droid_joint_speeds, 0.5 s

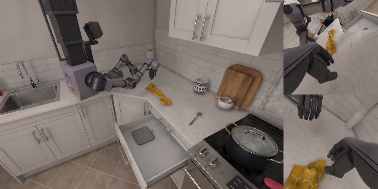R joints 62 -7 59 24 -94 -42, 703 -122 394, 0 0 -100, 58 81 0, 25, tips 15 27 124, 22 67 125, 5 67 125, -13 67 121, -32 68 110. L joints 51 -5 79 47 -111 -63, 620 83 393, 11 -18 -98, 1 98 -18, 27, tips 15 -26 125, 22 -67 125, 5 -68 125, -13 -68 122, -33 -69 109. Torso joints 501. Base. Camera -322 -1050 1052, 58 62 -53, 72 -69 -3

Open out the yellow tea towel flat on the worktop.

[0.03, 0.01, -0.23, 0.04, 0.16, -0.14, 0.72, 0.000, 0.000, 0.000, 0.000, 0.000, 0.000, 0.000, 0.000, 0.000, 0.000, 0.000, 0.000, 0.000, 0.000, 0.000, 0.00, 0.00, 0.00, 0.00, 0.00, 0.00, 0.72, 0.000, 0.000, 0.000, 0.000, 0.000, 0.000, 0.000, 0.000, 0.000, 0.000, 0.000, 0.000, 0.000, 0.000, 0.000, 0.000, 0.000, 0.000, 0.000]
